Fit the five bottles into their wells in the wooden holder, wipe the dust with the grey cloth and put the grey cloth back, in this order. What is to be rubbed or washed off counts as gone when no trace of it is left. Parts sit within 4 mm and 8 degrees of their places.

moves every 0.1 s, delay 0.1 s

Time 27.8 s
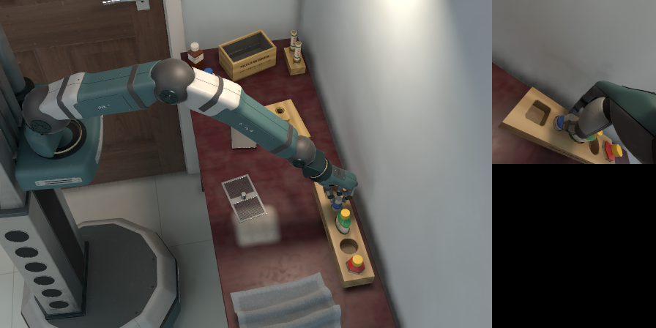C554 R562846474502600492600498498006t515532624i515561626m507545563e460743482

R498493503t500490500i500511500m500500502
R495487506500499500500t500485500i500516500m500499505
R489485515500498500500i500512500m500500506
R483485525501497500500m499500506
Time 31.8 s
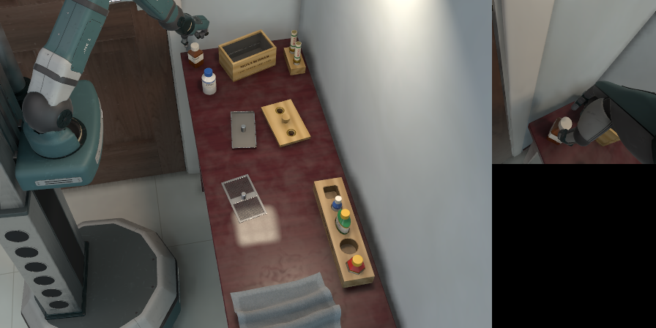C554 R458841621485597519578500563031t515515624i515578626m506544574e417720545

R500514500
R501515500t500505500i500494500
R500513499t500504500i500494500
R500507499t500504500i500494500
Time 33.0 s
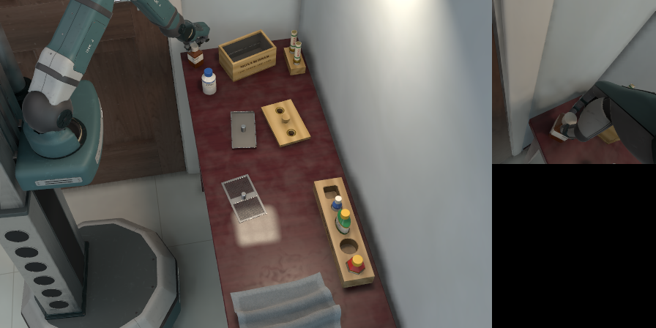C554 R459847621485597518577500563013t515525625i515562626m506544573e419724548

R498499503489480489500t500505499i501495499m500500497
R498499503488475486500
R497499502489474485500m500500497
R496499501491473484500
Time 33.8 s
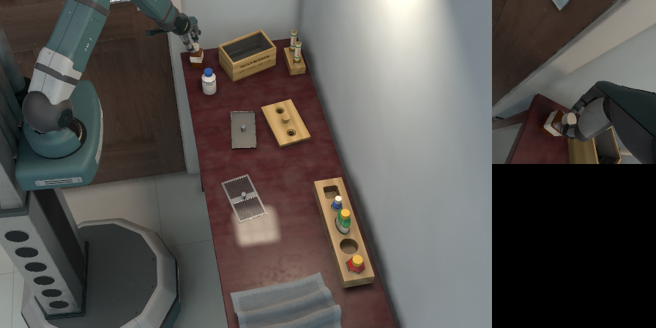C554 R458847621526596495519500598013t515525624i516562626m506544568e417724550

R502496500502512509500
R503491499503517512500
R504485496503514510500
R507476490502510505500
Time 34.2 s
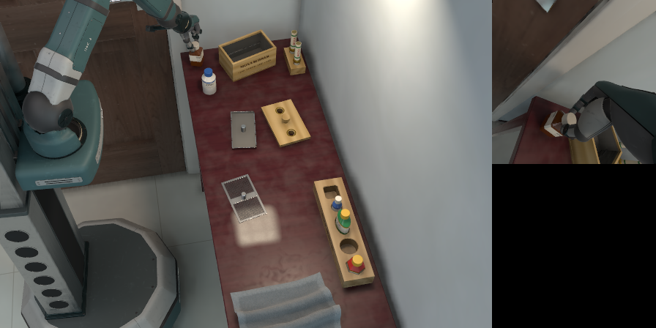C554 R458845621516599495531500595013t515525624i516562626m506544568e417723549

R512469483501506502500
R519466475500506500500
R524466468499507500500
R528469463499508500500
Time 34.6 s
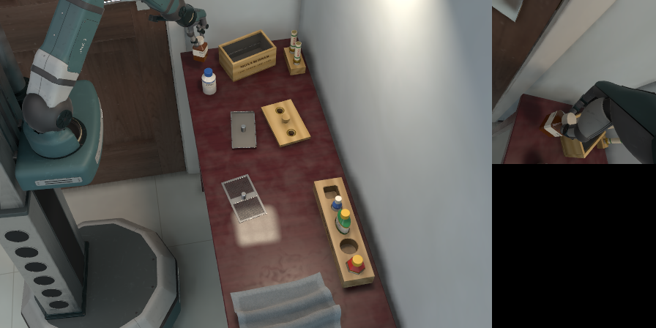C554 R465831613512599495542500591013t515525624i516562626m506544568e416715541

R530473460500509500500
R532482457500510500500
R534490455500511500500
R536497453499512500500
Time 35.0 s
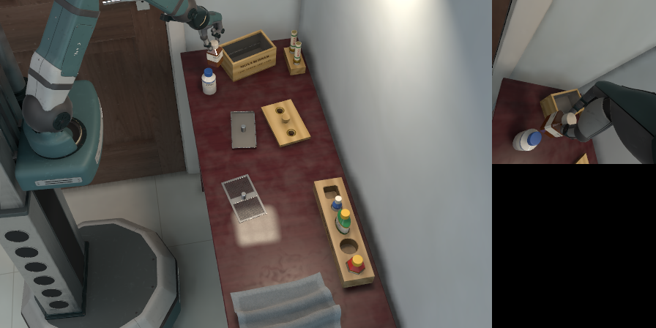C554 R478821595512599493555500584013t515525624i516562626m506544568e416707528

R537502451499512500500
R537504451500512500500
R537505451500512500500
R536505450499512500500
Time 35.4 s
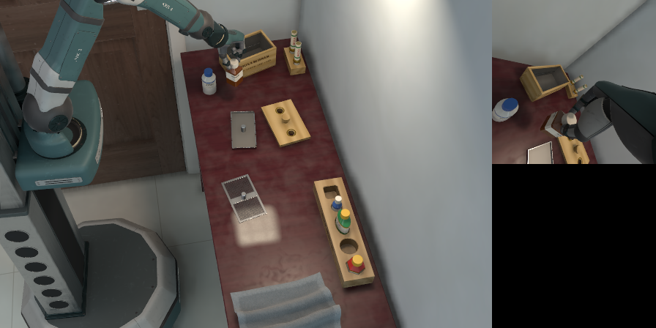C554 R493822575509599491569500572013t515525624i516562626m506544568e421706521

R536505450499512500500
R536504450500512499500
R537504450500511499500
R537505451499511500500
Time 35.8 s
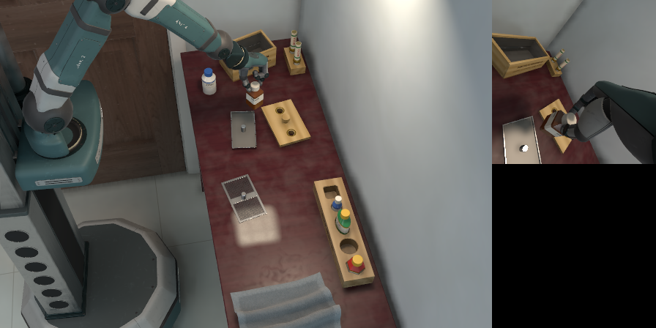C554 R509825554508599489581500558013t515525624i516562626m506544568e428708514

R536505450500511500500
R535504450500511499500
R535504450500510499500
R536505450500510500500
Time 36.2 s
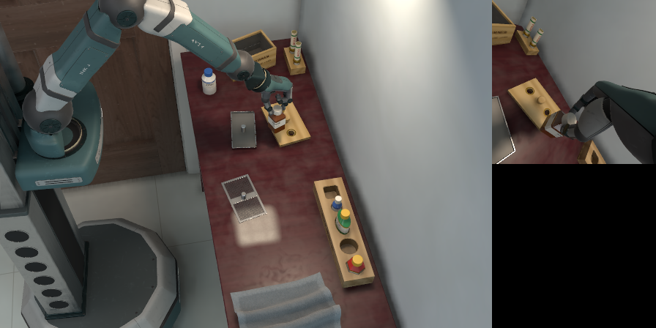C554 R524827534506599488590500544013t515525624i516562626m506544568e436712508

R536505451500510500500
R535504451500509499500
R534504451500509499500
R533504453500508500500
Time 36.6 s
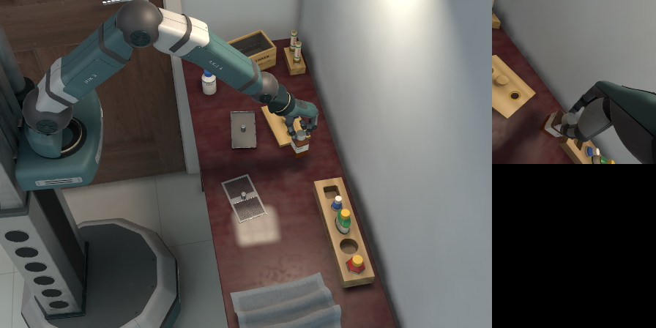C554 R540829513504599487595500530013t515525624i516562626m506544568e444718500

R531504456500507500500
R527504461500507499500
R523504466500506499500
R519505473500504499500
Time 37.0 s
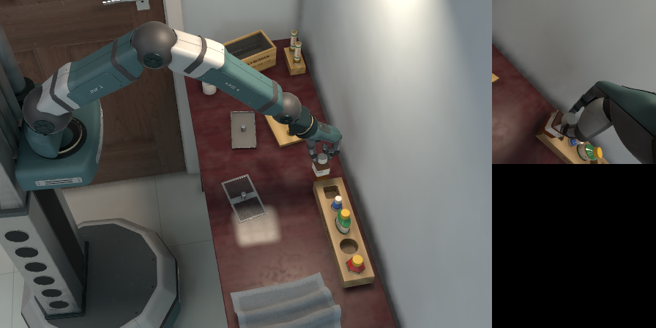C554 R553831495502599487598500519013t515525624i516562626m506544568e452726493

R515506480499503499500
R509505486
R505504492500501500500
R502501496
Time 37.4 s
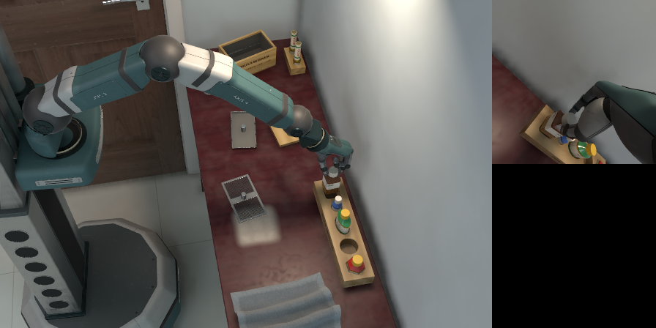C554 R559834487502599486599500515013t515525624i516562626m506544568e456733489

hold
hold
hold
R502503498502503500500
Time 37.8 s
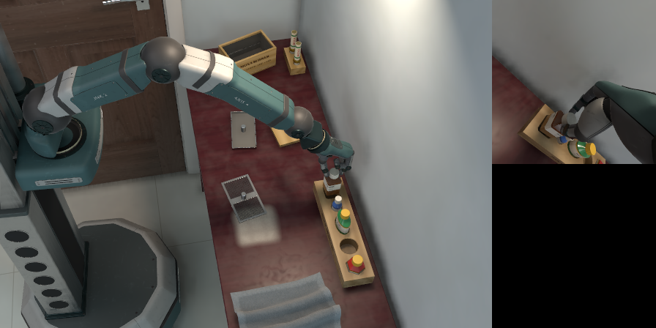C554 R559834487502599486599500514013t515525624i516562626m506544568e456733489

R503506497504506500500
R502506497
R501506499
R500507500
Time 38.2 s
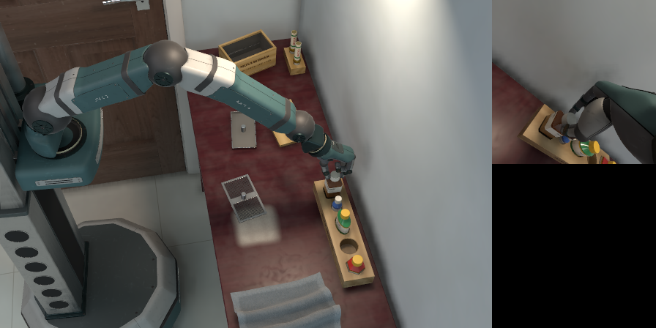C554 R560836486501599490600500509013t515525624i516562626m506544568e457735488

R500509500
R500512500
R499515500
R499513500
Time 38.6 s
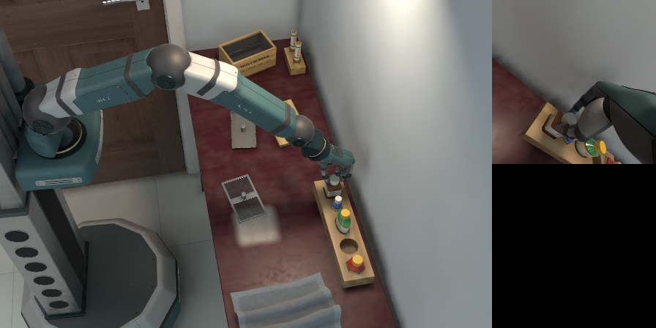C554 R560841486501599490600500509013t515525624i516562626m506544568e458738488

R500509500
R500505500
hold
hold
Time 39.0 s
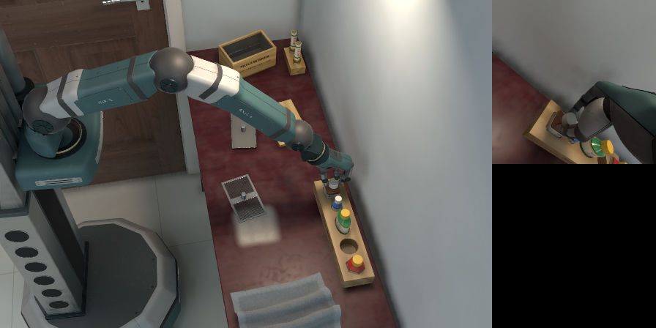C554 R560845486501599490600500509013t515525624i516562626m506544568e460740488

Rt500503500i500498500
R500499500t501500500i500499500
R500498500t500498500i500502500
R500497500t500496500i500504500
R498492502t500490499i500514499m500500502
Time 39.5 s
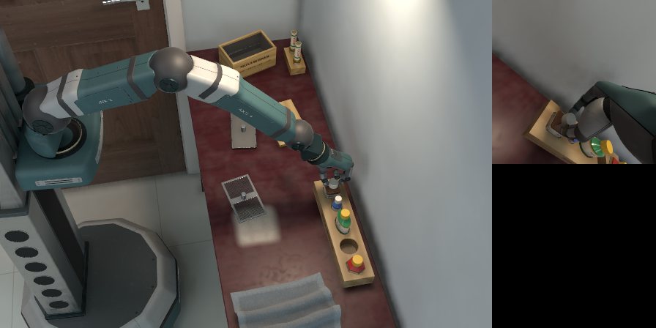C554 R560844486501599490600500509015t515523625i516564626m506544568e460740488

R495487505t500489499i500514499m500499503
R489485513500498500500t500495500m500499504
R482485522500496500500m500500504
R474488532500495500500t500502500
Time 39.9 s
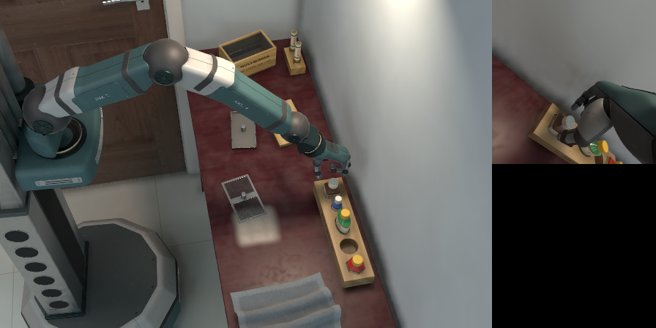C554 R556839490501599490599500511031t515514624i516578625m506543572e457735489

R468491539500494501500
R464494544501493501500
R463495545501493501500
R463495546501492501500
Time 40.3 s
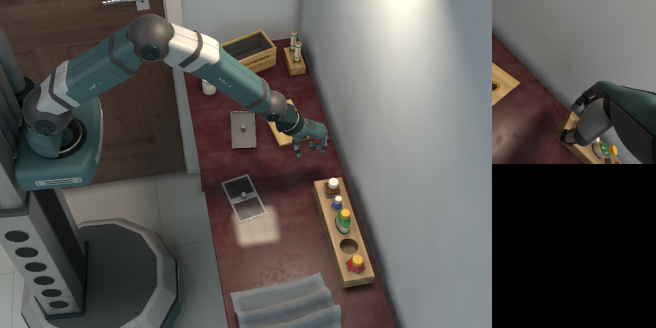C554 R542835507502600491598500521030t515516624i516578625m506544574e450724496

R463495546500491500500
R463496546500491500500
R462497547501491501500
R462498547501490501500
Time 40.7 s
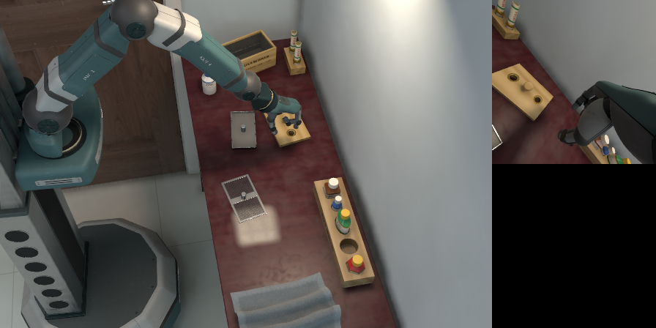C554 R525833526504600492594499534030t515516624i516578625m506544574e441716504

R463499547500490501500
R463499547501490501500
R462500547501489501500
R462501547501489501500
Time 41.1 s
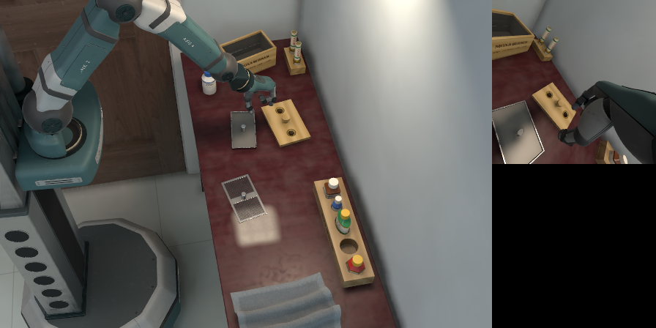C554 R509833546504600493588500548030t515516624i516578625m506544574e434711511

R462502547501489501500
R462502547501488500500
R461503547501488500500
R461504547501488501500
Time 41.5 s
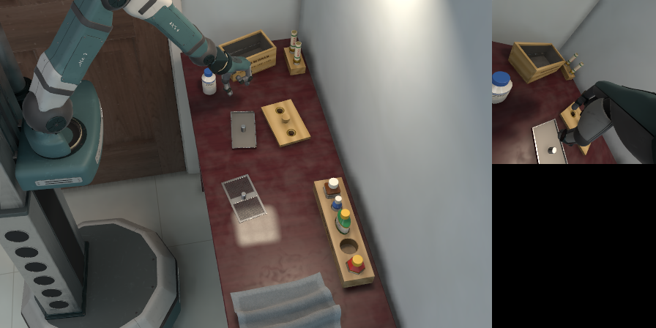C554 R492834565505600494578500563030t515516624i516578625m506544574e427709519

R462505546500488501500
R464506544500489501500
R468507539501490500500
R475509529501492500500
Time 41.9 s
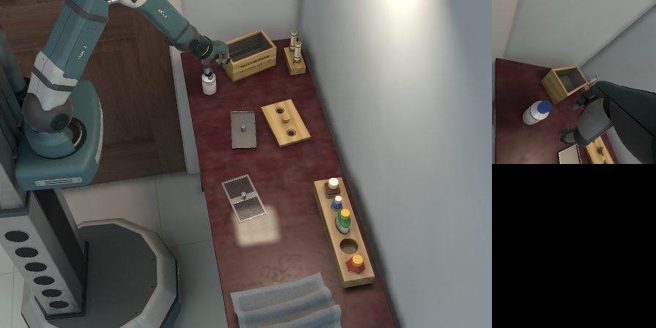C554 R476836584505600495566500575030t515516624i516578625m506544574e422710527

R483510519500495500500
R491506511
hold
R499500501500500500500
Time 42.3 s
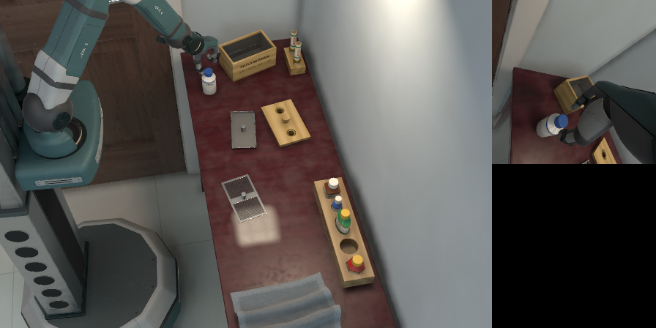C554 R471839591506600496561500579030t515516624i516578625m506544574e421712533

hold
R499501500t500504500i499495500
R499507500
R500513500t500504500i500496500
R500514500t500504500i500496500
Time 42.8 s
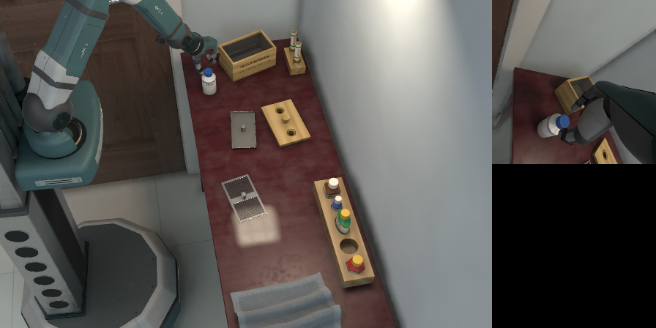C554 R470841591506600496561500580026t515518624i515575625m506544574e421713534

R500512500i500496500
R500507500t500503500i500496500
Rt500503500i500496500
Rt500504500i500496500
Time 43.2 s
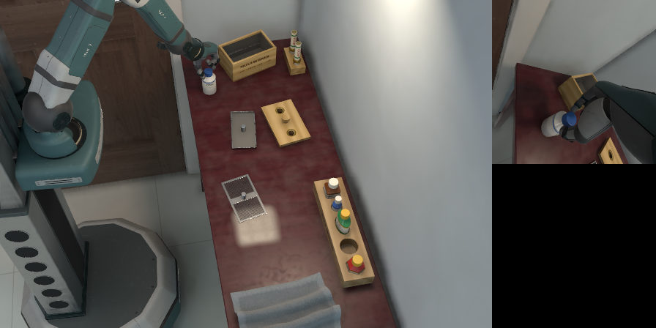C554 R470846591506600496561500580020t515522624i515571625m506544574e423716536

Ri500496500
Rt500504500i500496500
R500499499t500504500i500496500
R501494498i500495500
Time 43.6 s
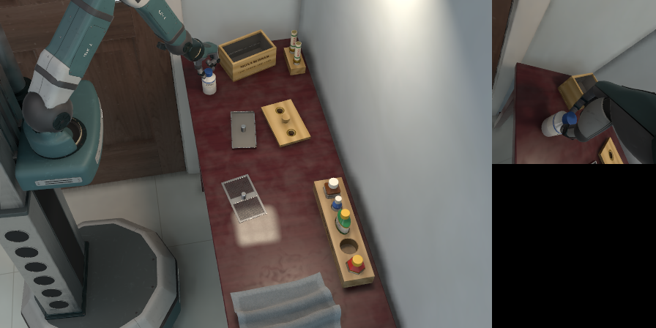C554 R470846591506600496561500580014t516526624i515566625m506544574e423716536

R502488496500501500500t500501500i500498500
R506483490500503500500t500505499i501494498m500500499
R512481482500505500500t500509498i501491497m500500497
R519483472500507500500t500510497i501491497
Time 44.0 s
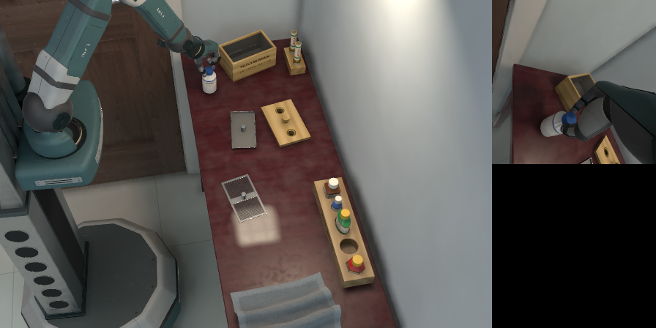C554 R472841589505600496562500578012t516527625i515564626m506544574e422713533

R524487462500509500500t501512497i501490497m500500497
R529489455500512500500m500500497
R532490450500513500500m500500497
R534491448499513500500m500500497
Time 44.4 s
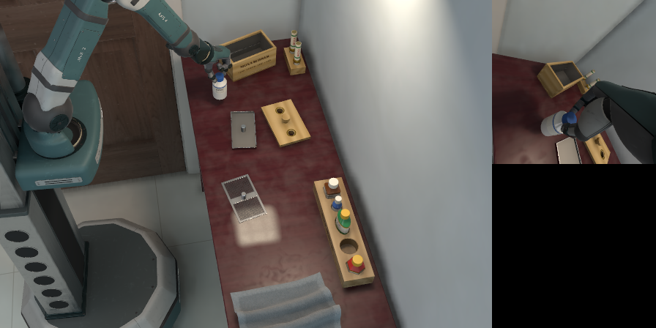C554 R481835574505600495573500569011t515528624i515563625m506544570e423709524

R535491447499513500500
R534491447499513500500m500500497
R534490447500513500500
R535490446500513500500m500500497
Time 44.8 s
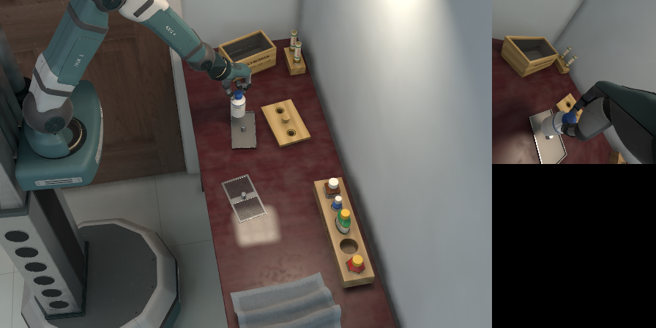C554 R496831552503600494585500553011t515528624i515563625m506544566e426706514

R535490446500513500500
R534491446500513500500
R534491446500512499500
R534490446499512499500m500501499
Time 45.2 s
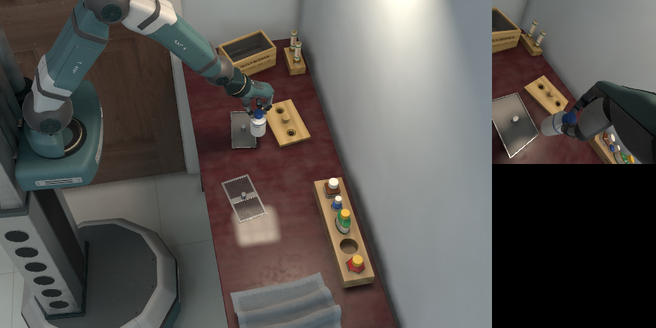C554 R511827530502600494594501535011t515528624i515564625m506544564e430706505

R533490446499511500500
R533491446499511500500
R533491446500511499500
R533491447500510499500
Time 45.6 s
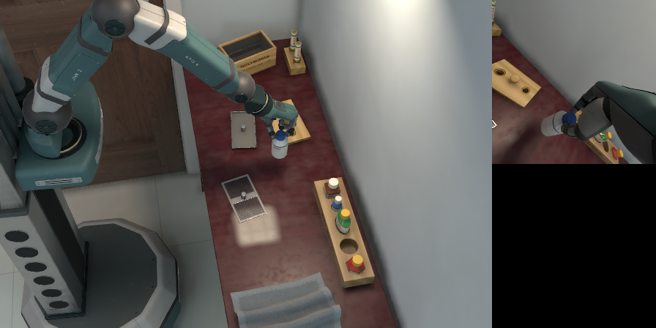C554 R525823508500600493598501518012t515528624i515564625m506545563e434709496

R533491447499509500500
R533491447499509500500
R533490447500509499500
R532490447500508499500
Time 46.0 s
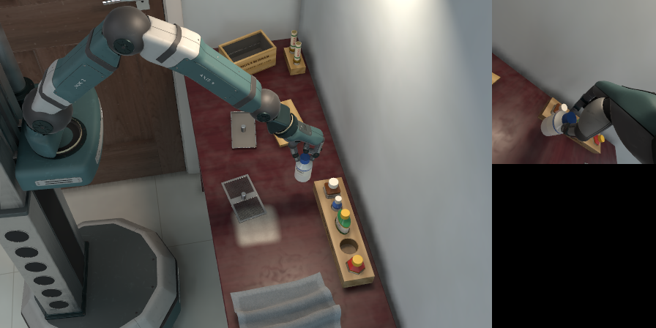C554 R540819485499600493600501504012t515528624i515564625m506545563e441714488

R532491447499508499500
R531494449500507499500
R530498452500507500500
R527505456500506500500
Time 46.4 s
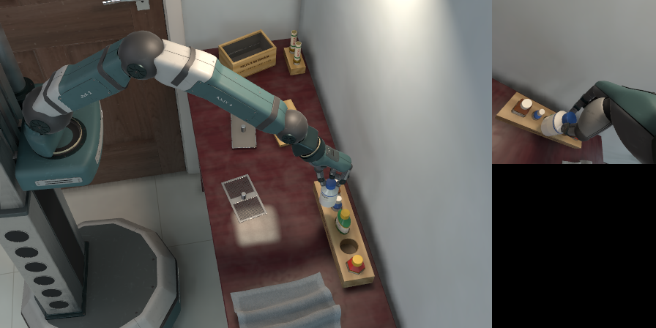C554 R555815463499600493600501491012t515528624i515564625m506545563e448723480

R523513462499504499500
R517522472499503499500
R511527480500502499500
R507527489500501499500
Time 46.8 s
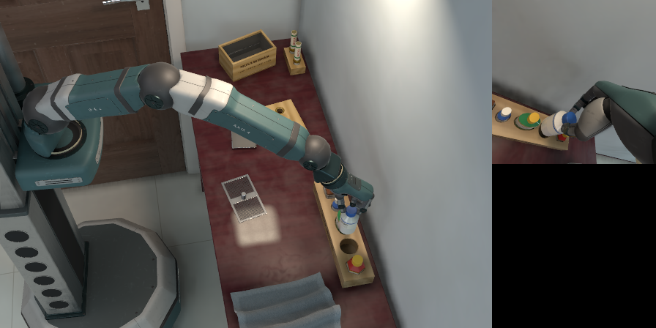C554 R565821447498600493599501484012t515528624i515564625m506545563e456738472

R503525494
R501518497
R500510499500500499500
R500504500
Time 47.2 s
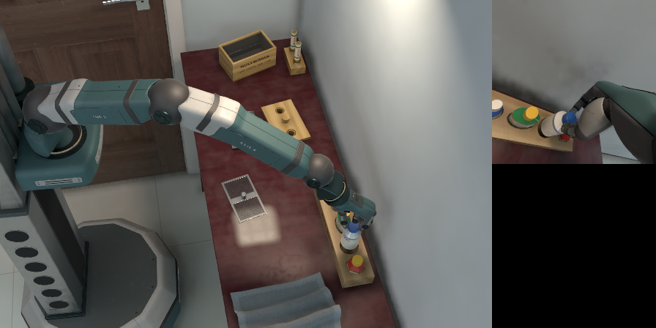C554 R567831444498600493599501483012t515528624i515564625m506545563e459746470

R500501501500500500500
hold
hold
R501503500498497501500
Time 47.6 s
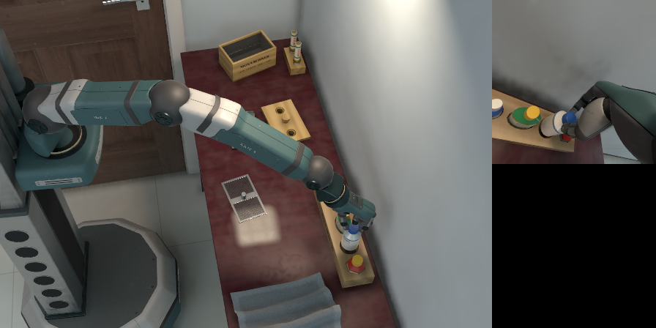C554 R567832444499600493598500483012t515528624i515564625m506545563e460747470

R502506501497495501500
R501508501498496501500
R500507501
R500507500
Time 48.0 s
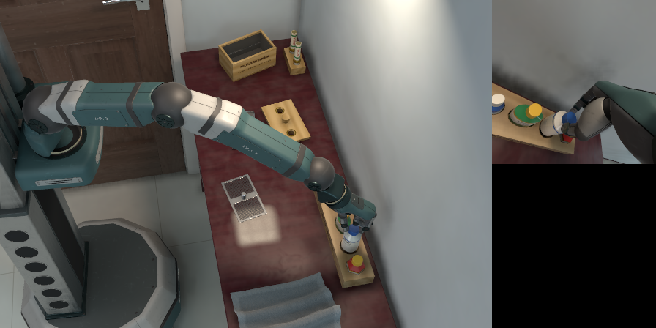C554 R568835444498599490599501488012t515528624i515564625m506545563e460749470

R500509500
R500512500
R500514500
R500513500
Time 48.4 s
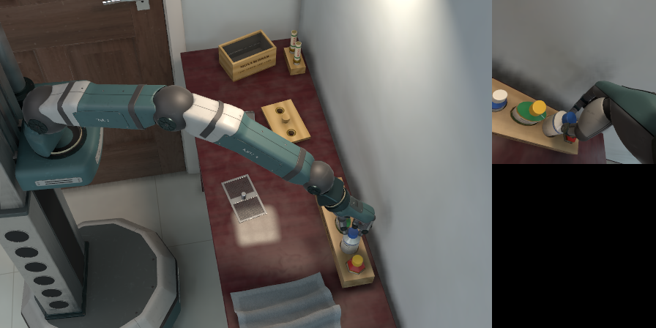C554 R568839444498599490599501488012t515528624i515564625m506545563e461751470

R499511500
hold
hold
R500502500500500500500
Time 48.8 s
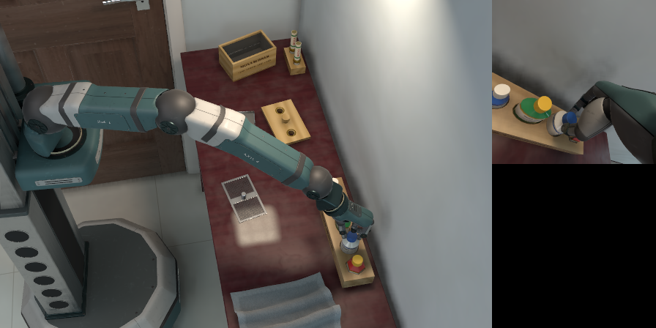C554 R567843444498599490599501488011t515528624i515563625m506545563e462754470

hold
Ri501491498
Rt501506499i501498500m500499503
Rt500491503i499515503m499498524
Rt500474502i502529502m498521552
Rt500467500i503530500m497555556
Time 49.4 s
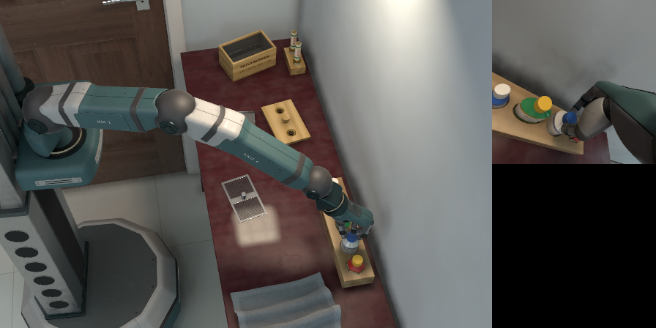C554 R567843444498599490599501488013t515527625i515568627m506542570e462754470

Rt500470496i503520497m499555534
Ri505515496
Rm500518500
Rm500511500
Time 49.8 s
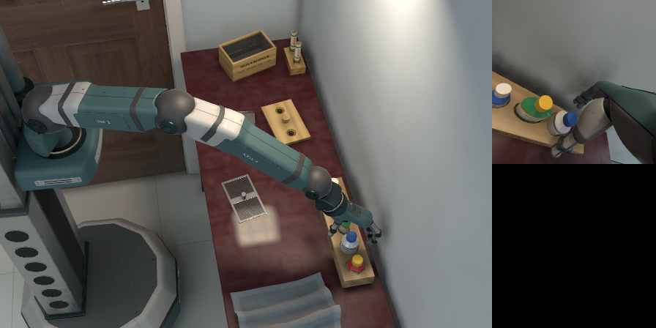C554 R567844444498599490599501488091t515491624i519598626m504595626e462754470

hold
hold
R499491501t500516502i500492500m500489500
R496481503t500517502i500491500
